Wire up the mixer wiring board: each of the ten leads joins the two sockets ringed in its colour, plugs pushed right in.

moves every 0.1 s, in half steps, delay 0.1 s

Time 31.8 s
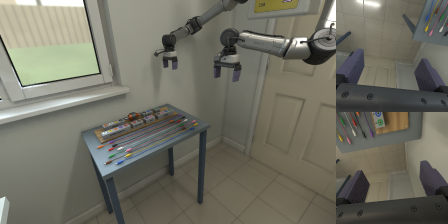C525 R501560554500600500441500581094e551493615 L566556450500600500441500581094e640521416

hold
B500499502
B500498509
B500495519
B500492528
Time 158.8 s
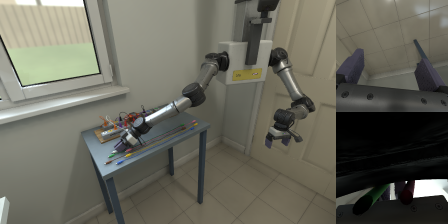C525 R423640432424553461546500411006e529576458 L646655446500600500401500485094e710620496

hold
hold
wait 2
R504478504
R509452507500498498500
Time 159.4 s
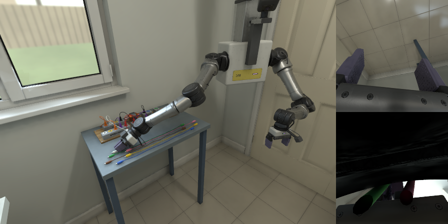C525 R423638433424553461546500411005e530575457 L646655446500600500401500485094e710620496

R517426507502492496500
R524412504505482490500e512412477
R541420489511466483500e505400484
R560438477520452476500
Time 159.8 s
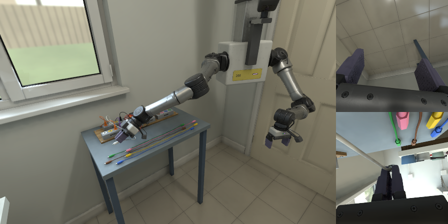C525 R429622433434559454557500418005e532558453 L646655446500600500401500485094e710620496

R572454476524444474500
R577464486528440474500
R576472502532440477500
R571476518534440481500
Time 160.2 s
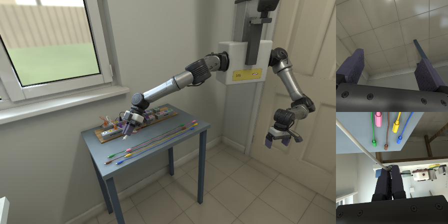C525 R444614430467578447585501448005e534544452 L646655446500600500401500485094e710620496

R561480533535440485500
R552482547537440489500
R539484558539440493500
R525486566538440497500
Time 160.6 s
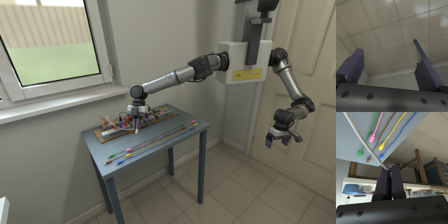C525 R455610439493592461599503488005e536541452 L646655446500600500401500485094e710620496

R506490575538440501500e490514503
R489494577538440505500e481516506
R471496578537440509500
R458496573535440513500
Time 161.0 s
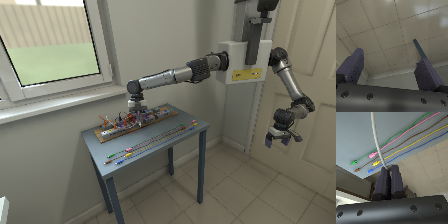C525 R454608455501599487595503532005e533545453 L646655446500600500401500485094e710620496

R440498565533442519500
R429500556530442523500
R416504547526444524500
R407506534524444526500
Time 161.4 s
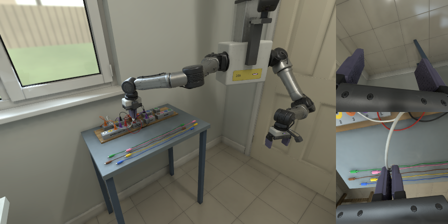C525 R439608467488599507573504569005e526553456 L646655446500600500401500485094e710620496

R398508519520444530500e455534528
R395512507517444532500e457528531
R394516491513444531500
R395522481509446533500
